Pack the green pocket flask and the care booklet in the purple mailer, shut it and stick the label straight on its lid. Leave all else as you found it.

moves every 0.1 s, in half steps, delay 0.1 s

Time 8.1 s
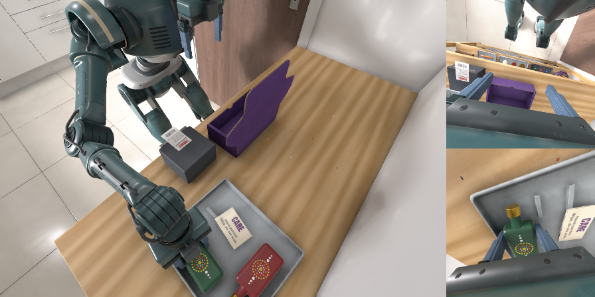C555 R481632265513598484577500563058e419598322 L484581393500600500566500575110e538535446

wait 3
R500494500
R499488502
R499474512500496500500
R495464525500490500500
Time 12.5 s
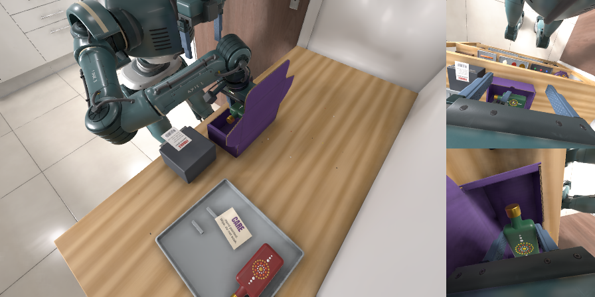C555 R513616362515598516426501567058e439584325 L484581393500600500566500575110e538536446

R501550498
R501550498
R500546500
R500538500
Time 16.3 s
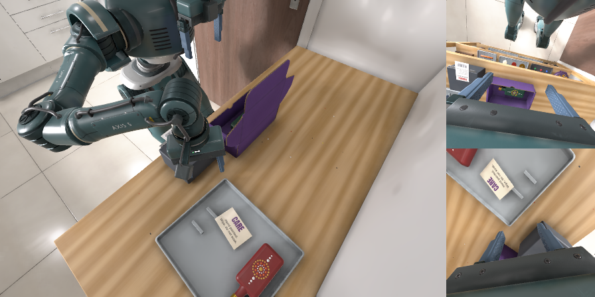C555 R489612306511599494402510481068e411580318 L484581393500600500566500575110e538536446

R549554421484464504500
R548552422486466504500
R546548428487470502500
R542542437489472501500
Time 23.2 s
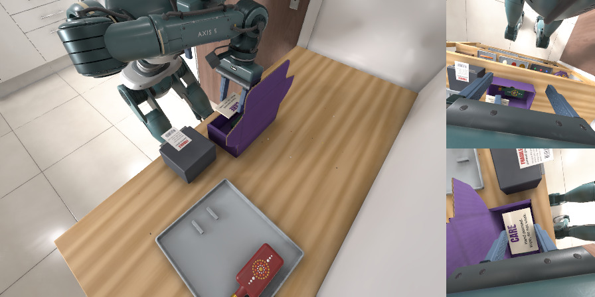C555 R507604359485598484425500567055e447548335 L484581393500600500566500575110e538536446

R546538535
R528530517
R513520506
R504508499
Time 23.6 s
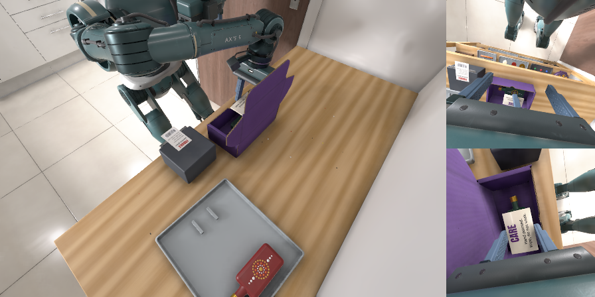C555 R517613367486598484425500566055e459554342 L484581393500600500566500575110e538536446

R501502498
hold
hold
R501508498
R503518497
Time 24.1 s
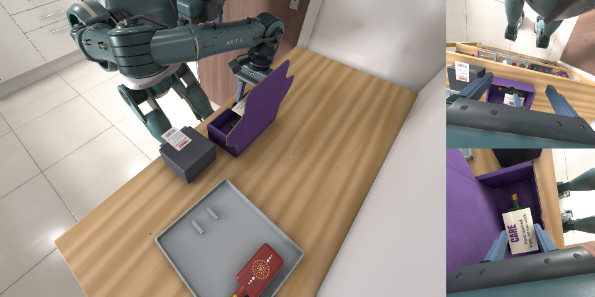C555 R518613367486598484425500566055e459554342 L484581393500600500566500575110e538536446

R506534495e508510502
R506544495
R503544497
R500540500
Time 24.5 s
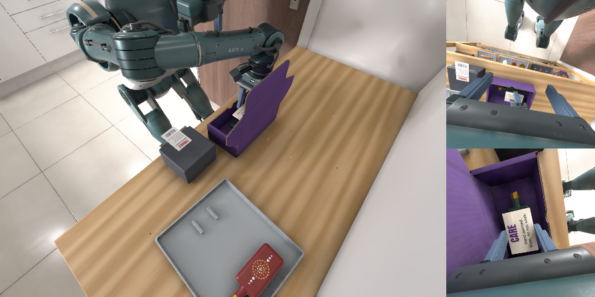C555 R519621366486598484425500566055e460558342 L484581393500600500566500575110e538536446

R500526500
R500512500
R502504501
hold
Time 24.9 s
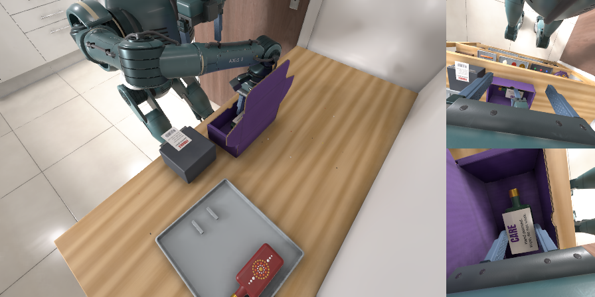C555 R519626366486598484425500566055e460560342 L484581393500600500566500575110e538536446

R500500500
hold
R500500500500500500510
hold
hold
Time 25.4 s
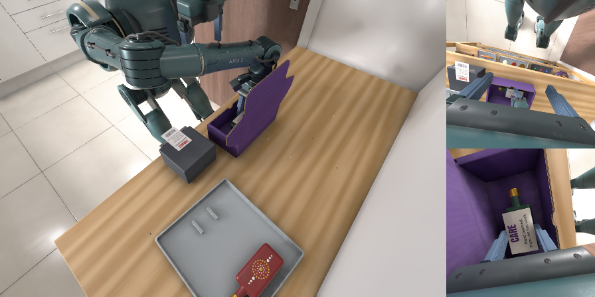C555 R519626366486598484425500566058e460560342 L484581393500600500566500575110e538536446

hold
hold
R500498500
R500496500
R500484500
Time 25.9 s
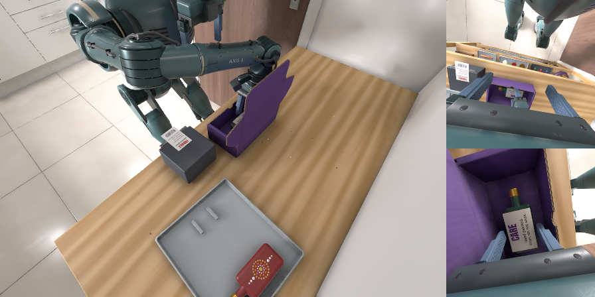C555 R519626366486598484425500566065e460560342 L484581393500600500566500575110e538536446

R498470501
R495448503
R492434506
R483430514e486458504
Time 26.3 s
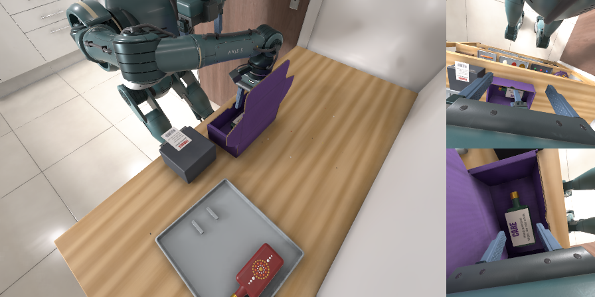C555 R518617366486598484425500566065e459557342 L484581393500600500566500575110e538536446

R475436522
R477452520
R483474516
R491488508
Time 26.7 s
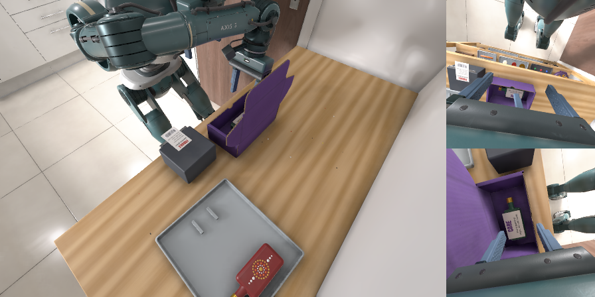C555 R514605370486598484425500566065e456549342 L484581393500600500566500575110e538536446

hold
hold
hold
B498502498
B493508491
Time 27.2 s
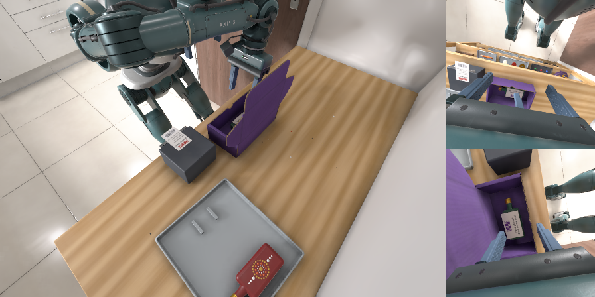C555 R513604371486598484425500566065e456548342 L484581393500600500566500575110e538536446

B486517482
B480524474
B477528470
B476530469
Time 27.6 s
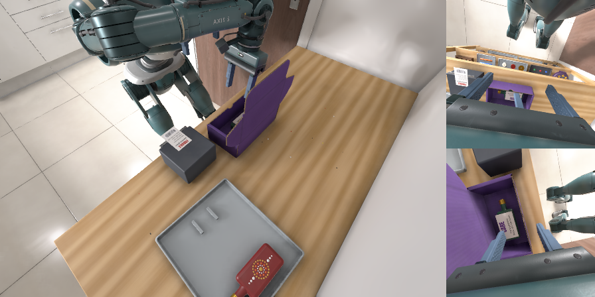C555 R509605376485598485428500570065e451548349 L482581399500600500570500572110e538536449

B478527472
B482521478
B489513485
hold
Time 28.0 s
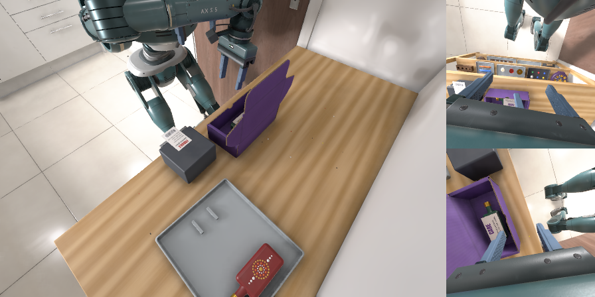C555 R504604385484598486435500576065e443548364 L478581411500600500576500565110e538536456

hold
hold
hold
hold
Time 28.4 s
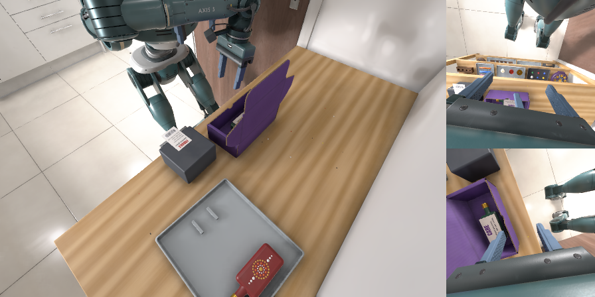C555 R503605385484598487435500576065e443548365 L478581411500600500576500565110e539536456

hold
R497496489501500498465 L509500498500496500460
R492488477502500499500 L518500495499490502460
R485478454506498495500 L534502489498482501460
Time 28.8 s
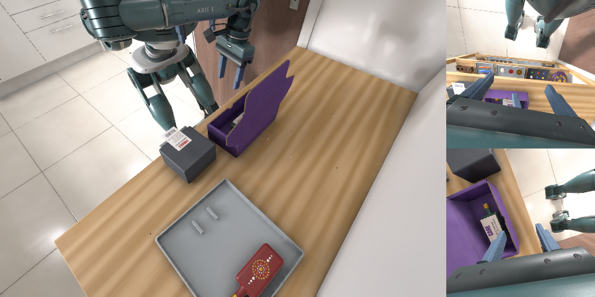C555 R503604384485598487435500576057e442548364 L479581411500600500575500566101e539536456

R480468434506496493500 L550504486497476503460
R474462419507496492500 L559504484499470504460
R474458413509496492500 L563502483497466503460
R474458411509496492500e447498480 L559502484496464505460
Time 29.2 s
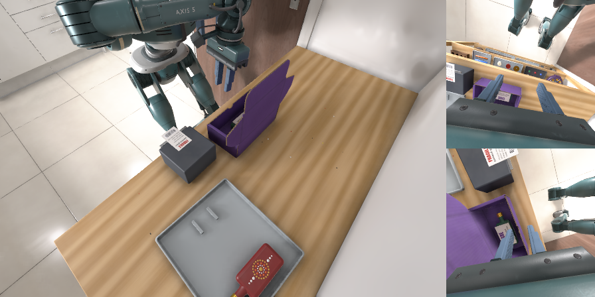C555 R497595366491599493433499574030e429549357 L492582408497600497558504582061e546539463

R477460410509496490500e453498484 L554504487498464506500
R486466406512496487500e464506487 L547504491498464506500
R497476405515494484500e478514489 L540504491498464506500
R515488406518492480500e504520493 L540502491500464506500
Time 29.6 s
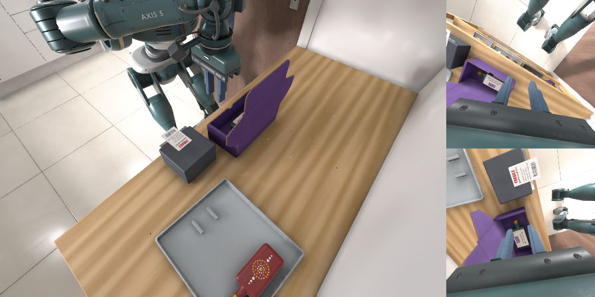C555 R494588346501600503430499572030e421550354 L502583405493600494533507594030e550541468

R534498414519492478500 L540502491500464506500
R544510430516492480500 L540504491498464508500
R546516445513494483500 L540504491498464508500
R536512465508496488500 L540502491500462506500e508500521
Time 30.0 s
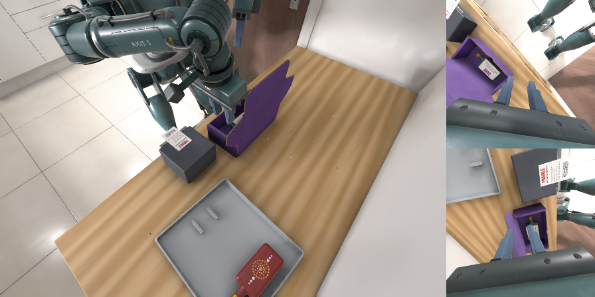C555 R502589330515597517426500568030e430555356 L511583403489599491505509599030e553543473

R522508483504498493500 L540502491500464506500
R510504495501498496500 L540502493498464506500
L540504491498464506500
L541504489500464506500
